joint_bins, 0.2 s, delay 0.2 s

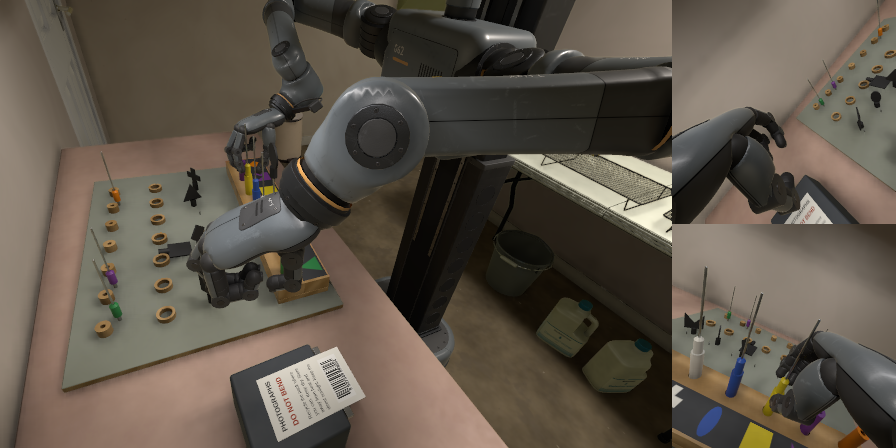R joints 76 77 -81 139 -149 60 -75, 465 -73 937, 24 28 -93, 97 -2 24, 23, tips 17 28 123, 25 68 124, 6 68 125, -13 41 61. L joints 58 102 -59 118 89 -45 21, 571 352 1023, 0 0 -100, -96 28 0, 20, tips 17 -21 108, 26 -72 109, 6 -44 74, -13 -40 66. Torso joints 629. Base. Camera 621 606 1315, -40 -69 -60, -90 43 10

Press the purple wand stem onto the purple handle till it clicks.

142 145 138 132 159 123 113 93 128 126 128 128 130 128 128 130 128 128 128 128 128 128 128 128 128 128 128 54 128 128 128 128 128 128 128 128 128 128 128 128 128 128 128 128
